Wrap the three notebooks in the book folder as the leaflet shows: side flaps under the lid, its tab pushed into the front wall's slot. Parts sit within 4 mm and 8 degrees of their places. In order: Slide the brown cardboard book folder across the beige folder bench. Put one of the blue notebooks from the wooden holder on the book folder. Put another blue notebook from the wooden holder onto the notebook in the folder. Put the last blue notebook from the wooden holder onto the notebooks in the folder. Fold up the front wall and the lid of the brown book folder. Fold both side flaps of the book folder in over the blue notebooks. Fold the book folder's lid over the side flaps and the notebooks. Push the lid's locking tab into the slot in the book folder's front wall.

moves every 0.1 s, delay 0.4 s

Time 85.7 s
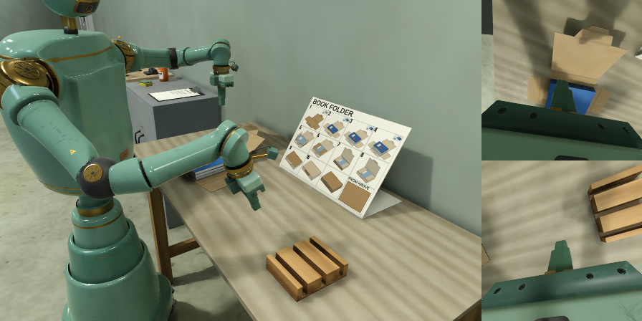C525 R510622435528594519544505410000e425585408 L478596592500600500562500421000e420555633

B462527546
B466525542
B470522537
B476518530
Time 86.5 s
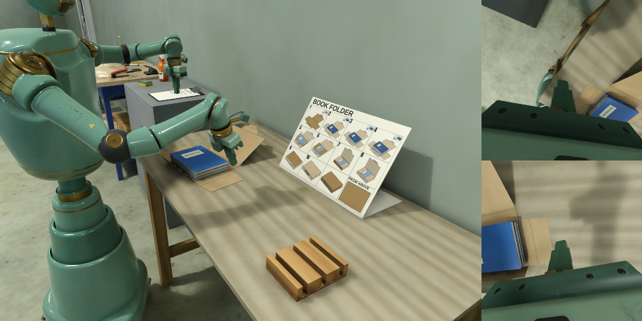C525 R493622499523594526566504425000e418585451 L421596642500600500580500440000e355555667

hold
hold
hold
hold
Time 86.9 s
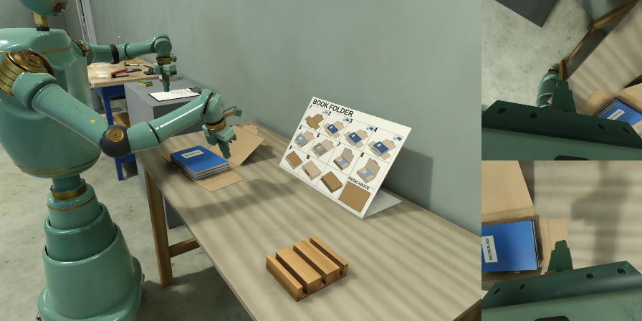C525 R488622509522594527569504428000e416585458 L410596649500600500583500444000e343555671

hold
hold
L500500499500501500500
L501501496499503499500
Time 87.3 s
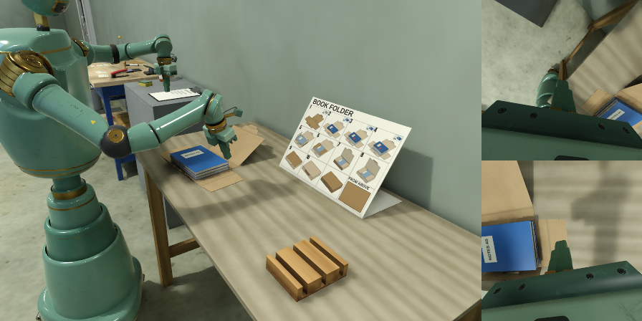C525 R488622509522594527569505428000e416585458 L410596649500600500583500444000e343555671

L503503492497505499500
L506505488496508498500
L508506484495510497500e504501499
L509507479493512496500e504501499
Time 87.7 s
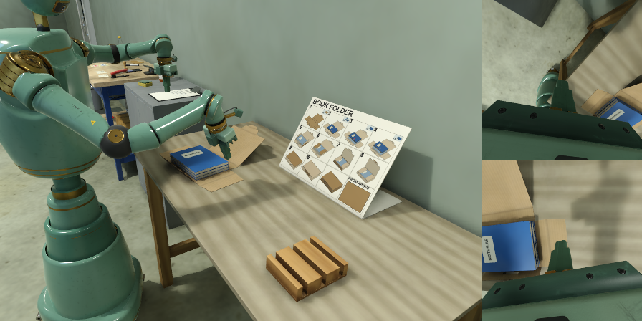C525 R488622509521594527569505428000e416585458 L411596649500600500583500444000e343555671

L510507475492514495500e504503499
L510508470490516494500e506505498
L512508465488518493500e508506497
L512507459487518492500e508506497
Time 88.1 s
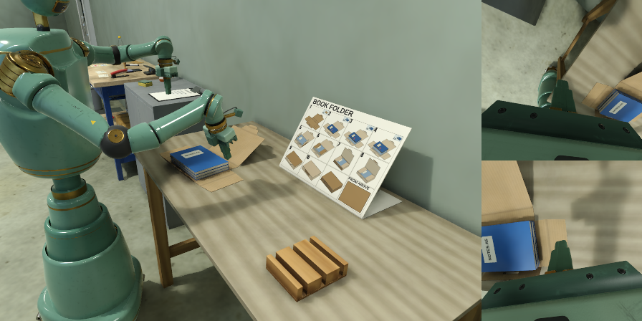C525 R488622509521594527569505428000e416585458 L413598644502600494576495435000e345557670

L512505454485518490500e508505497
L512503448482519489500e509506496
L511500444480518488500e511507495
L510496441479516487500e510508495
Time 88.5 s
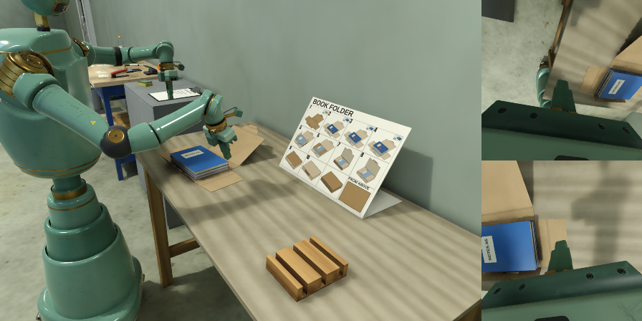C525 R488622509521594527569505428000e416585458 L418602631507598479557479421000e348559669

L510491440477514486500e510508495
L510486439475511485500e511508494
L510482440474508485500e511508494
L511478443474504486500e512508493
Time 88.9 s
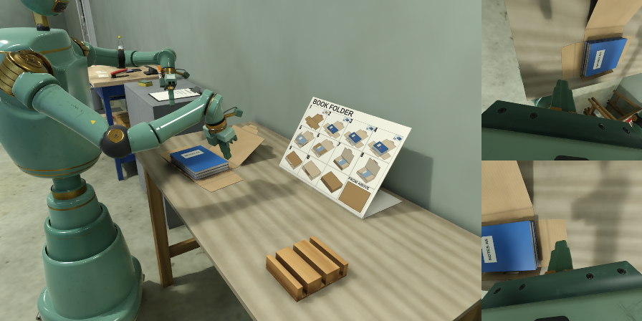C525 R488622509522594527569505428000e416585458 L423603613512590458533456416000e352561667

L513476447474500487500e512509492
L515476453475496488500e512509492
L517477460477491489500e512509491
L521481468479487492500e513509490
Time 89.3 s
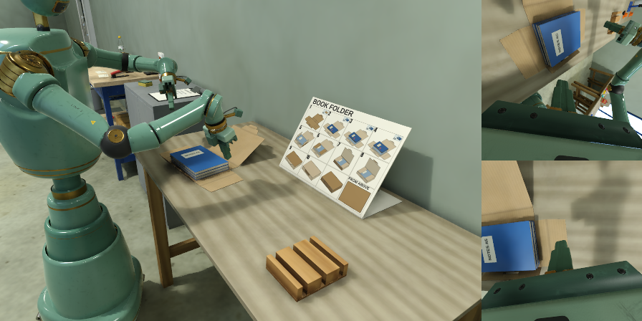C525 R488622509521594527569505428000e416585458 L428598584518564425502424436000e358565665

L523487475483484494500e513509489
L525496482487480497500e513509489
L526504489492478498500e513508489
L526510497500477497500e513504490
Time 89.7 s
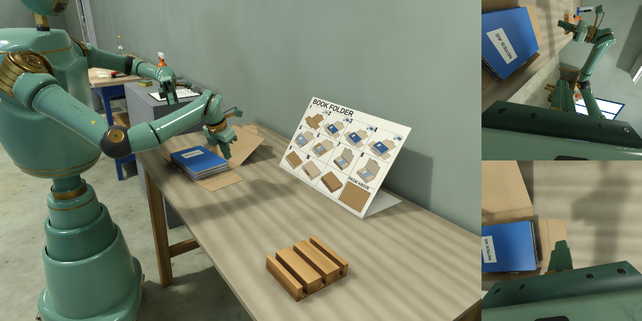C525 R488622509521594527569505428000e416585458 L435588563530530409489407466000e364568661

L525511505508477495500e513498491
L523511514517478492500e513492494
L520508521525480490500e513487496
L517507527532481490500e513484497
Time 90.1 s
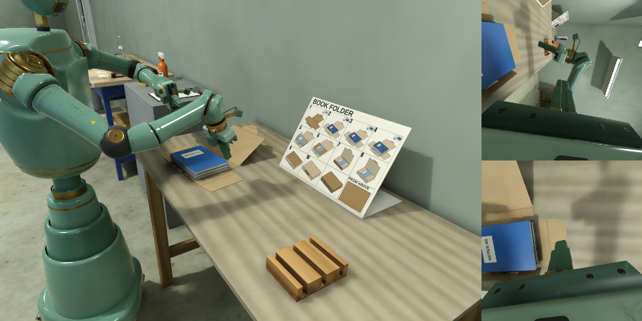C525 R488622509521594527569505428000e416585458 L444586555551511415489402481000e370571656

L511508530538484492500e512482497
L505510533541487495500e511481497
L500511536544489497500e511480497
L495510538546492500500e510481497
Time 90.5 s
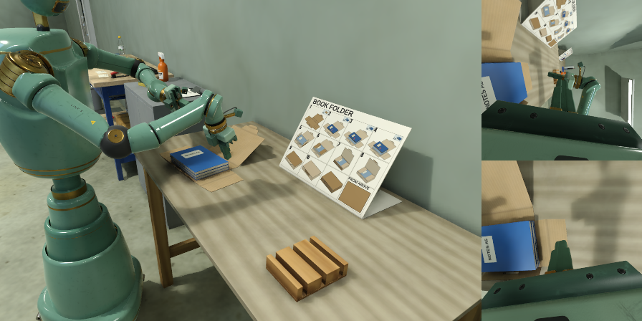C525 R488622509521594527569505428000e416585458 L455590559577515438489408463000e376569653

L491507539547495503500e509481497
L488505538547497506500e508482497
L485501537547499508500
L484498536546501510500
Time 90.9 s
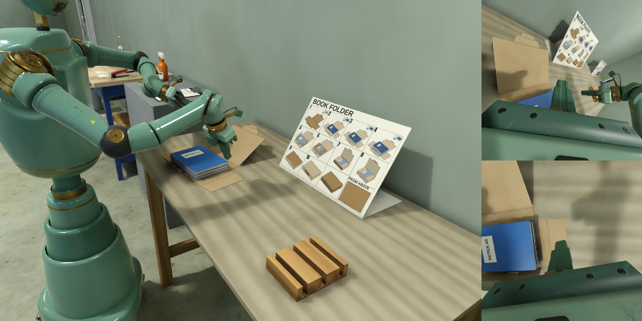C525 R488622509521594527569505428000e416585458 L459595574590535475495450414000e380561652

L482497534546503512500
L479501528543507517500
L475510517536510523500
L471522505526511528500e510484491
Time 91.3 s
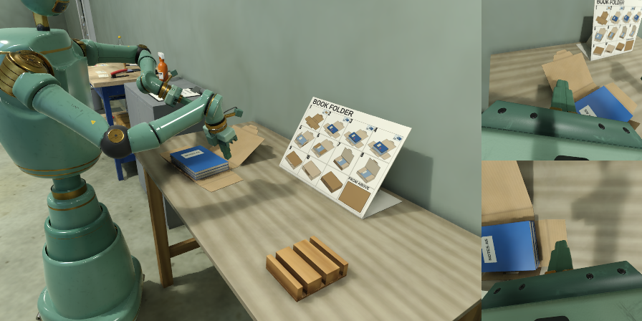C525 R489622509522594527569505428000e416585458 L454597590587548508501516401000e383553652

L467531495515512531500e510485490
L464535488506511531500e509487490
L463532486500508529500e507489492
L466526486497506525500e506490492
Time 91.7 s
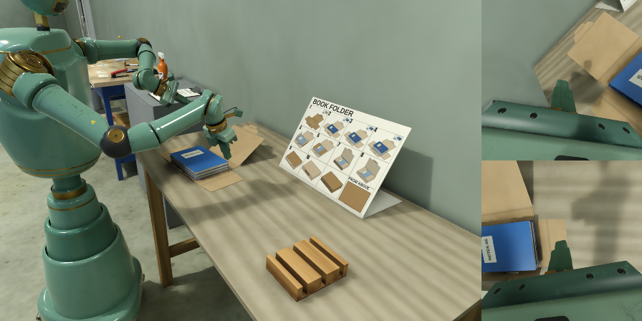C525 R488622509521594527569505428000e416585458 L445599601577556532480567429000e385546650

L471520486496505520500e505492494
L476515488496504516500e503495497
L480510490496502512500e502496498
L485506493497501509500e502496497
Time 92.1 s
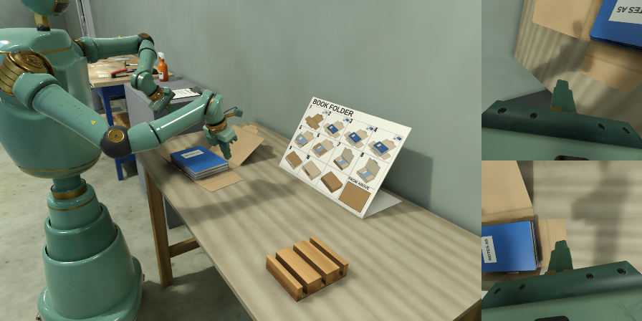C525 R489622509521594527569505428000e416585458 L430613597552580530442559444000e389541646

L489504495498501506500e501497499
L494502497499501503500
L498501499
hold
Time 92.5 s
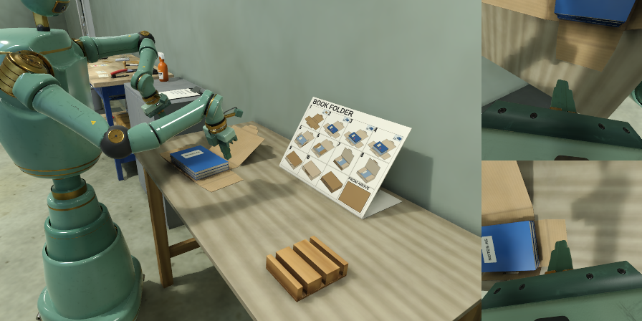C525 R488622509521594527569505428000e416585458 L421620593534591523427541445000e391539644

hold
hold
R493518497496501505540 L498517500496500506500
R487537494491503510540 L498535501492499511500
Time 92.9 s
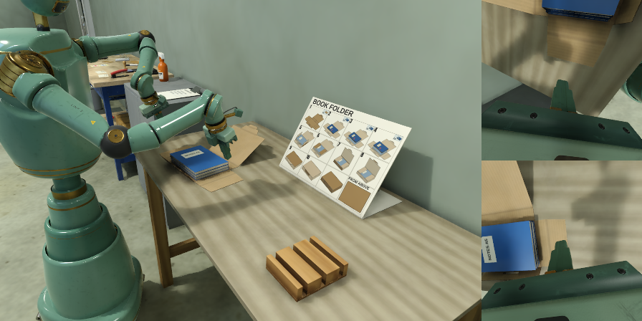C525 R488622509521594527569505428000e416585458 L417621591528594520424535446000e391538643

R484545494489504512540 L498542502490499513500
R485540495490503511519 L498539501490500513500
R490524496493502507500 L498523500494500508500
R496507498 L499507499
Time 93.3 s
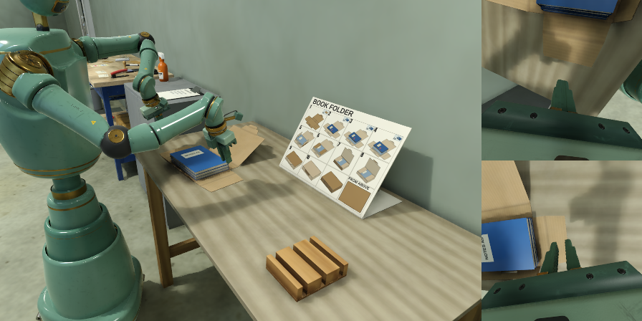C525 R486627508517596523568505427030e416585458 L417626591522596517422528444000e391540644

L499500499
hold
hold
R500500500
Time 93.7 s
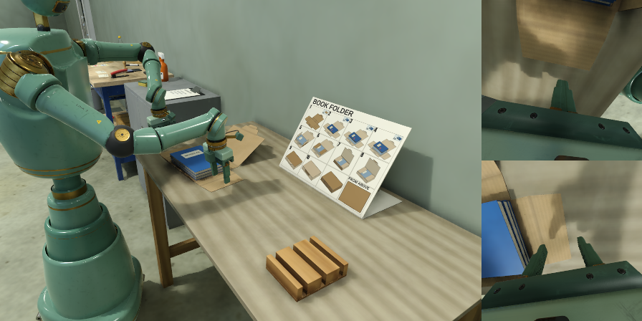C525 R482641506505599510564504424059e416587464 L417640591508599506419510442000e389551647

hold
hold
hold
hold
hold
